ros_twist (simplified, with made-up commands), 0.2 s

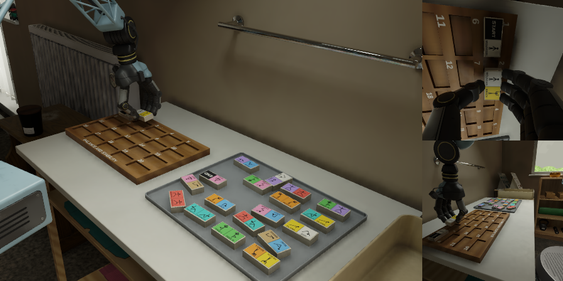R 845 287 832, 13 -12 -98, 95 -25 16, 31, tips 0 -28 175, 30 26 178, 0 26 178, -30 27 178. Camera -145 -607 1365, 76 47 -44, 53 -85 1

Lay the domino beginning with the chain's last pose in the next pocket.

twist: {linear: {x: 0.009, y: 0.026, z: -0.008}, angular: {x: -0.01, y: -0.01, z: 0.01}}
gripper: {position: 0.016}
thumb: {thumb_x: 0.000, thumb_y: 0.000, thumb_z: 0.000}
index: {index_x: 0.000, index_y: 0.000, index_z: 0.000}
middle: {middle_x: 0.000, middle_y: 0.000, middle_z: 0.000}
ring: {ring_x: 0.000, ring_y: 0.000, ring_z: 0.000}
